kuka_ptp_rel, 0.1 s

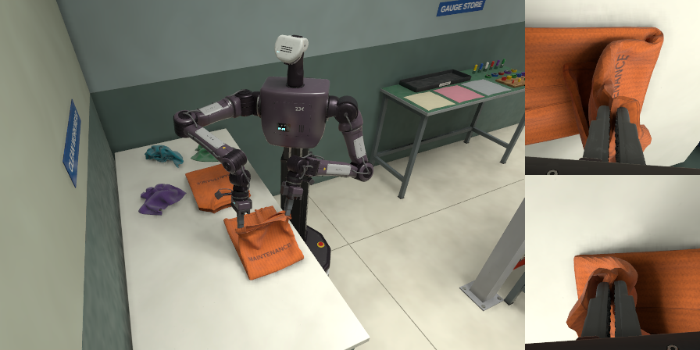R joints 91 42 -104 107 -65 -22 28, 524 -143 969, 37 5 -93, -77 -55 -34, 4. L joints 5 23 -49 129 10 -92 -14, 401 27 968, 47 -12 -87, 76 55 34, 5. Torso joints 801. Base. Camera 1402 172 1921, -78 -19 -60, -22 98 -3

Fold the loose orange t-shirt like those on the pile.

R: PTP_REL {A1 -0.60, A2 1.72, A3 -0.43, A4 1.27, A5 1.31, A6 -0.36, A7 -1.02}
R: GRIP(2.8)
L: PTP_REL {A1 1.02, A2 0.45, A3 -1.77, A4 -0.40, A5 -2.05, A6 -0.59, A7 3.78}
L: GRIP(3.4)
